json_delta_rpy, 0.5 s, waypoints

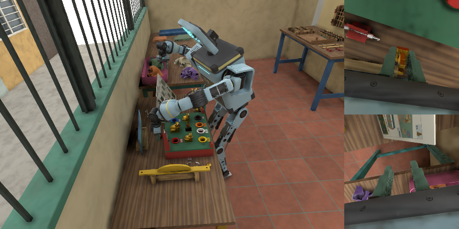R 305 -481 298, -1 1 -100, 94 -33 -1, 34. L 608 178 83, 0 0 -100, 26 96 0, 21. Base. Camera 846 1261 1065, -25 -77 -58, -93 37 -8

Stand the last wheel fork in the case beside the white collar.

{"right": {"position": {"x": -0.1, "y": -0.3, "z": 0.2}}, "left": {"position": {"x": -31.6, "y": 1.7, "z": 90.0}, "rotation": {"roll": 0.0, "pitch": 0.0, "yaw": -0.1}, "grip": 0.00}, "base": {"forward": 0.0, "left": -0.3, "turn_left": 0.0}}
